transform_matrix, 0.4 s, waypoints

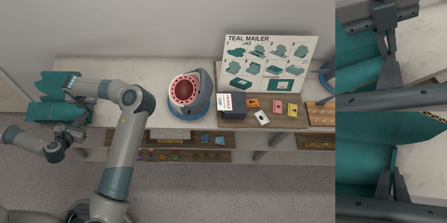R 630 -63 36, 6 -1 -100, -1 -100 1, 8. L 585 -58 74, 85 -23 -47, -26 -97 0, 0. Base. Camera 70 -450 1230, 42 0 -91, 2 -100 0
right matrix: 0.998 -0.006 0.062 0.630 -0.005 -1.000 -0.006 -0.063 0.062 0.005 -0.998 0.036; gripper: 0.008
left matrix: 0.451 -0.257 0.855 0.585 -0.118 -0.967 -0.228 -0.058 0.885 0.002 -0.466 0.074; gripper: 0.000
base: 0.000 0.000 0.000

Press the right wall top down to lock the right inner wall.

right matrix: 0.998 -0.007 0.065 0.630 -0.007 -1.000 -0.004 -0.062 0.065 0.003 -0.998 0.036; gripper: 0.000
left matrix: 0.477 -0.267 0.837 0.585 -0.131 -0.964 -0.233 -0.058 0.869 0.002 -0.495 0.066
